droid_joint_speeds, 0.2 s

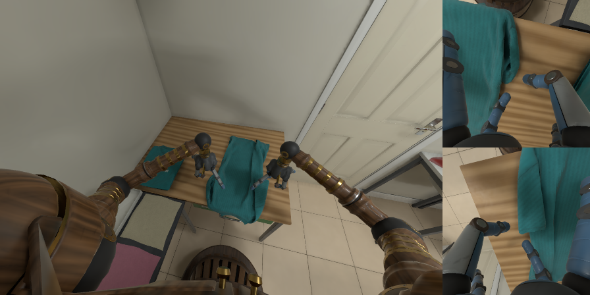R joints 57 52 -96 110 52 -98 20, 587 -212 902, 0 -1 -100, 84 54 -1, 45, tips 0 -32 179, 146 0 157, 0 32 179, -143 0 160. L joints 57 47 -94 112 48 -102 15, 572 189 900, 0 0 -100, -80 60 0, 45, tips 0 33 179, 144 0 159, 0 -32 179, -146 0 157. Torso joints 454. Base. Head 11 49. Camera 114 14 1695, 64 12 -76, 18 -98 0

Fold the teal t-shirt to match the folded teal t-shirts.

[-0.05, -0.18, 0.07, -0.14, -0.16, -0.02, 0.49, 0.77, 0.000, 0.000, 0.000, 0.000, 0.000, 0.000, 0.000, 0.000, 0.000, 0.000, 0.000, 0.000, 0.03, -0.18, 0.01, -0.08, -0.18, -0.02, 0.41, 0.76, 0.000, 0.000, 0.000, 0.000, 0.000, 0.000, 0.000, 0.000, 0.000, 0.000, 0.000, 0.000, 0.000, 0.000, 0.000, 0.00, 0.00, 0.00]
